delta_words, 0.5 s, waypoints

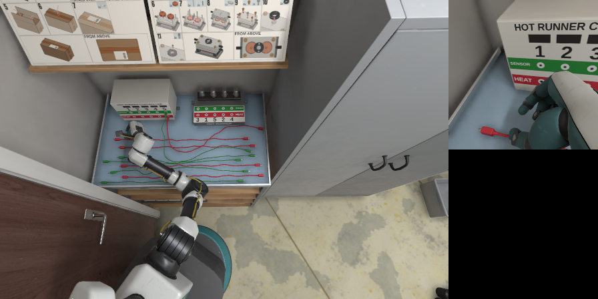R -503 1111 497, -69 73 1, 3 2 100, 11, tips 15 29 124, 15 65 126, 7 43 74, -10 40 66, -21 39 60. Base. Camera 2094, -1 94 34, 100 1 0

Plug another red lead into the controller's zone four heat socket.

R left 47 down 38 near 3 tipaway 1 ccw 14 tipleft 1 open 1i500500500m500500500r500500499l500500500 B500500500
